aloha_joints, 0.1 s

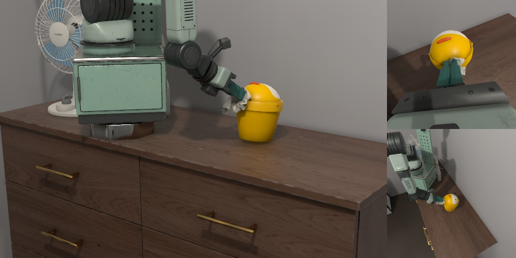R joints -32 49 2 131 93 54 -1, 187 315 144, -42 71 -56, 86 51 0, 6. Camera 1851 2 511, -96 11 -27, 12 99 -1
[-0.559, 0.849, 0.032, 2.295, 1.623, 0.948, -0.009, 0.06]

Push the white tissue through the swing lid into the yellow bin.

[-0.502, 0.909, 0.079, 2.272, 1.612, 1.073, -0.045, 0.02]
